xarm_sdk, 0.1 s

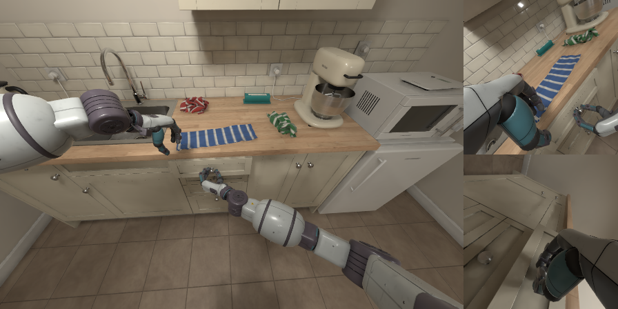R 723 53 793, 99 -2 -15, 2 100 0, 22, tips 21 37 153, 30 80 154, 6 78 154. L 671 191 1044, 8 -4 -100, -90 42 -9, 44, tips 22 -26 153, 30 -90 155, 6 -90 154. Base. Head -5 45. Camera 195 -8 1449, 70 -6 -71, -9 -100 0
right.set_servo_cartesian([723.3, 52.8, 793.0, 178.6, 81.4, 177.5])
right.set_gripper_position(155)
right.move_thumb(21.4, 37.0, 152.5)
right.move_index(30.0, 80.1, 154.2)
right.move_middle(5.8, 78.1, 154.3)
left.set_servo_cartesian([670.8, 191.4, 1044.2, -174.9, -0.3, -114.9])
left.set_gripper_position(313)
left.move_thumb(21.6, -25.8, 153.5)
left.move_index(29.9, -90.0, 154.6)
left.move_middle(5.6, -90.0, 154.2)
base.move(0.0, 0.0, 0.0)
head.move(-4.9, 45.0)

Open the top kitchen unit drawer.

right.set_servo_cartesian([697.2, 55.2, 794.1, 178.2, 81.6, 177.3])
right.set_gripper_position(49)
right.move_thumb(24.3, 63.6, 143.6)
right.move_index(29.0, 62.3, 148.2)
right.move_middle(6.2, 69.2, 150.7)
left.set_servo_cartesian([671.2, 191.9, 1043.8, -174.9, -0.3, -114.9])
left.move_thumb(21.6, -25.9, 153.5)
left.move_index(29.9, -90.7, 154.6)
left.move_middle(5.3, -90.2, 154.1)
